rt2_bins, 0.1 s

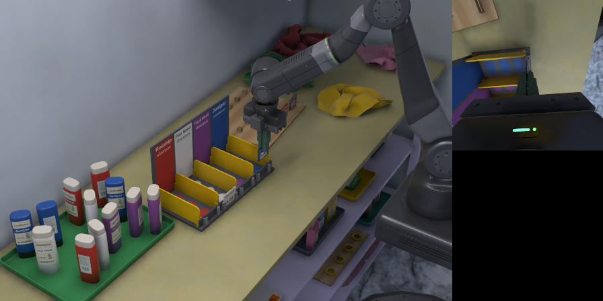R 507 147 109, 0 0 -100, -100 5 0, 2. Base. Camera -291 1509 1212, 46 -68 -58, -83 -56 0

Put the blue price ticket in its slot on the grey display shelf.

0 128 129 123 128 128 128 255 128 128 128
